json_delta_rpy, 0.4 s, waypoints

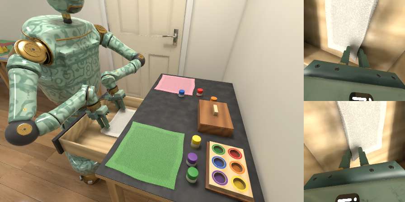R 340 -168 719, 29 0 -96, 96 1 29, 24. L 347 12 715, 31 1 -95, -95 0 -31, 24. Base. Camera 767 -662 1298, -25 79 -56, 95 31 1

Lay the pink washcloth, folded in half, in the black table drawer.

{"right": {"position": {"x": -28.9, "y": 0.2, "z": 4.0}, "rotation": {"roll": -0.2, "pitch": 17.4, "yaw": 0.0}}, "left": {"position": {"x": -29.3, "y": 0.8, "z": 5.2}, "rotation": {"roll": -0.4, "pitch": 17.7, "yaw": -0.5}}, "base": {"forward": 0.1, "left": 0.0, "turn_left": 0.0}}
